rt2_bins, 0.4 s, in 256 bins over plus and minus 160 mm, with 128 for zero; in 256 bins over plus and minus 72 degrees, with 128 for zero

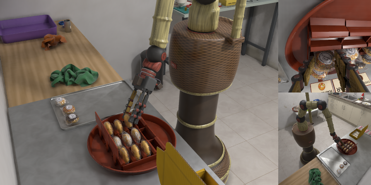R 615 346 67, 58 30 -76, -22 95 21, 46. Base. Camera 980 1226 778, -36 -77 -53, -91 43 -1

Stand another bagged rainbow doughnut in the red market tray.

0 128 128 128 128 128 128 125 128 128 128
